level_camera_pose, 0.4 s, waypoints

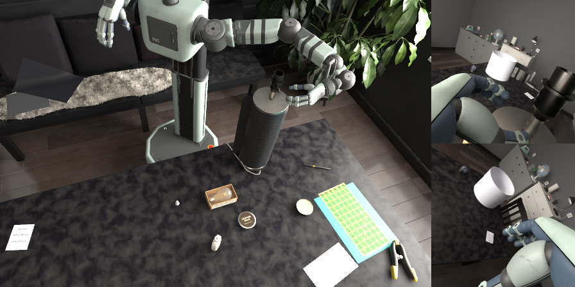R -265 560 806, 0 100 0, -42 0 -91, 81, tips 13 -10 103, 18 89 104, 3 90 105, -11 90 102. L 318 732 768, -91 30 29, 30 1 95, 49, tips 13 -9 104, 20 -71 106, 5 -71 105, -9 -34 56. Camera 1200, 5 81 59, 100 -7 0
R434640451500600500458500409081t500500500i500500500m500500500r500500500 L580683442409530529530501595049t500500500i500500500m500500500r500500500

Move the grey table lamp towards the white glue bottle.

L568687445409530529531501595038t500497500i500503500m500503500r501500500
